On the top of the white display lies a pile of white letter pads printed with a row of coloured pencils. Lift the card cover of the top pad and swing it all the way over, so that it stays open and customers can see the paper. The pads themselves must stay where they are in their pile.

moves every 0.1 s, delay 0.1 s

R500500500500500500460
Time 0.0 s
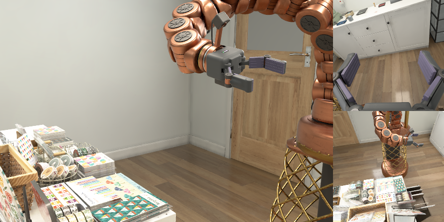C512 R548516414564518426424525440096e540472497

R489503505504504501500
R472508512510510501500
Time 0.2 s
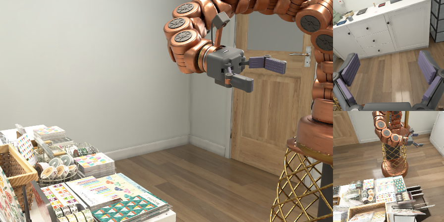C512 R548517414564519425424525441093e540472497

R458511519515516502500
R451514522517519502500
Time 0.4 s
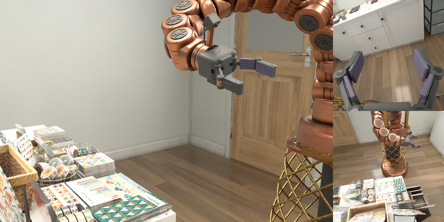C512 R541519417557526422418530450079e540471499

R449514524517521502500
R447515524517523502500
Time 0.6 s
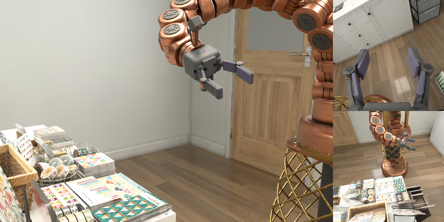C512 R530522422545536419412534466061e541468503

R447513525516524502500
R447514525514525503500
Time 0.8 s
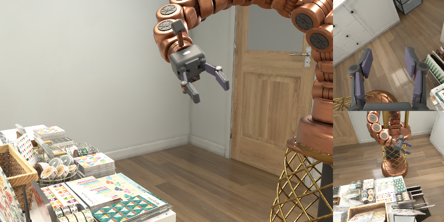C512 R519525428531547417408536486056e541465507

R447514525512525503500
R447513525511526503500
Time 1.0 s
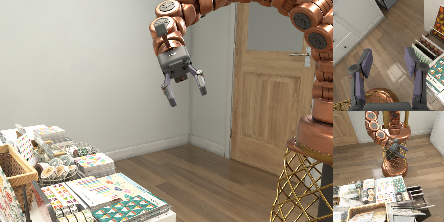C512 R508528433516555418407535505056e542463509

R447513525509528504500
R447513526506529505500
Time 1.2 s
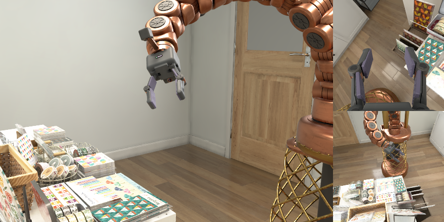C512 R496531438500561421409533526056e542461510

R447513526503528504500
R448513526502528503500
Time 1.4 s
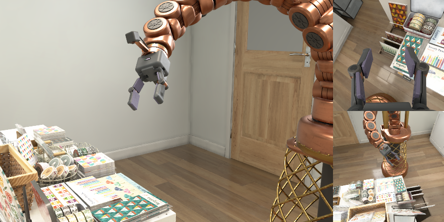C512 R485534444482563424415529544056e543461512

R448514526503528501500
R449514527506528497500
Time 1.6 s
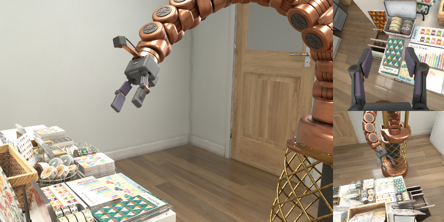C512 R474536450467564430425528561056e542463513

R452514525507527495500
R458513522507525495500
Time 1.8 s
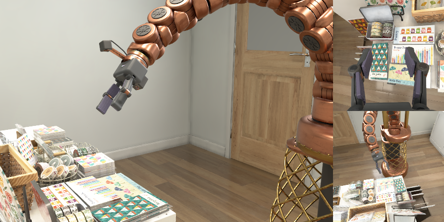C512 R463539456457568441440527575056e539464510

R461511520507523496500
R467508517506521497500
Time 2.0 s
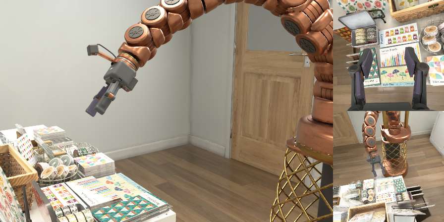C512 R454542460451572452454526585056e536464504

R474509513505518497500
R484505508503511499500
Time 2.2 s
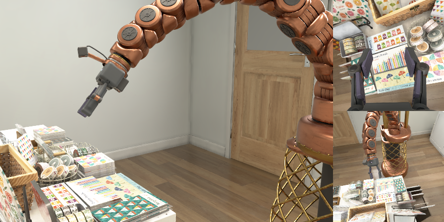C512 R448544464447576462468523592056e533465499

R495502503501504500500
R501500500
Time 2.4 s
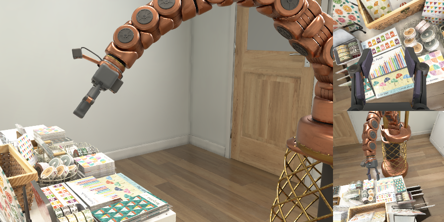C512 R445545465445577467474522594056e531467495

hold
hold
R500504500
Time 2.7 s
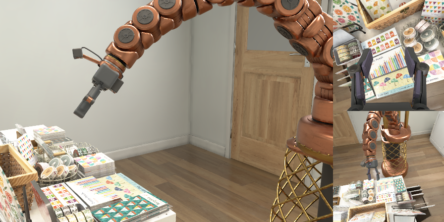C512 R445545465445577467474522594056e531466495

R500510500
R500513500
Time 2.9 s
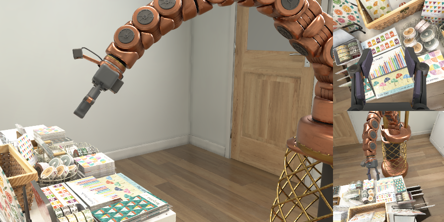C512 R445545465445577467474522594056e531467495

Re502511501
Re503508501
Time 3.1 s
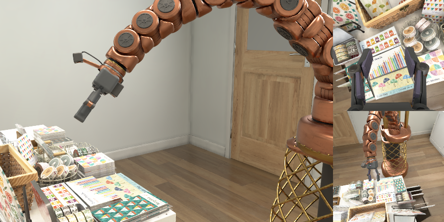C512 R445548465445577467474522594056e530468495

Re504506501
Re503507501
